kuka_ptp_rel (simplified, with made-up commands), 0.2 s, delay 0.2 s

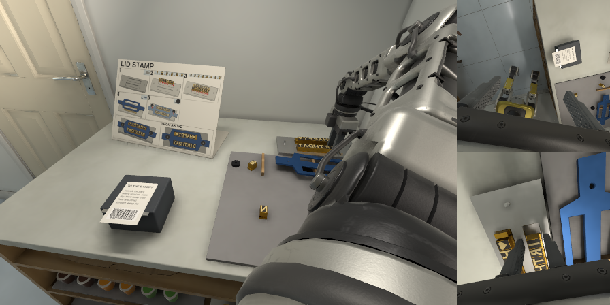R joints 16 112 -73 59 -36 61 -92, 136 -744 899, 0 0 -100, -48 88 0, 33. L joints 150 -12 -130 45 -16 106 -135, 402 -42 1276, 0 0 -100, 0 -100 0, 110. Torso joints 389. Base. Head -55 35. Camera 91 -72 1279, 47 -67 -58, -82 -58 0

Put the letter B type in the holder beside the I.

R: PTP_REL {A1 -3.32, A2 4.53, A3 4.31, A4 9.13, A5 -0.75, A6 -2.92, A7 10.66}
R: GRIP(28.3)
